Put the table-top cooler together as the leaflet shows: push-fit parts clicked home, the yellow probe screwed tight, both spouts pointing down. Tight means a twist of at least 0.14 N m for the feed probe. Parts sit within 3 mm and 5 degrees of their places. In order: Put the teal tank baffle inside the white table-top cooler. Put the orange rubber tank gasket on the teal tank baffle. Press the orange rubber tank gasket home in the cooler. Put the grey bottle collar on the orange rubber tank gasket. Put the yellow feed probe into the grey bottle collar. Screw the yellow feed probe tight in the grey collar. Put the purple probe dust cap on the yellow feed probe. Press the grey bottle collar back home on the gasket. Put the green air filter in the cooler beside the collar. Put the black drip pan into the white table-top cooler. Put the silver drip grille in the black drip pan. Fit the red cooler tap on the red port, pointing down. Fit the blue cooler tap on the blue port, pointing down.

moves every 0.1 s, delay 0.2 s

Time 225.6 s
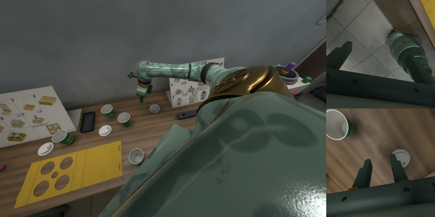C553 R469629363479598502519502598036e552571350 L387584189500600500560500580110e417526124

B524532558
B520527549
B515520536
B510513523
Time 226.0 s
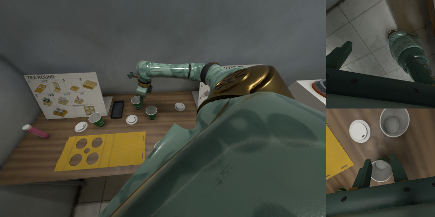C553 R469629363480598502519502598036e553571351 L387585189500600500560500580110e418526124

hold
hold
hold
hold
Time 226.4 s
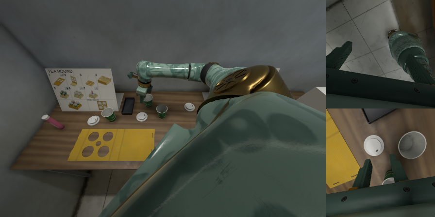C553 R469629363480598502519502598036e552571351 L387585189500600500560500580110e418526124

hold
hold
hold
R499501500
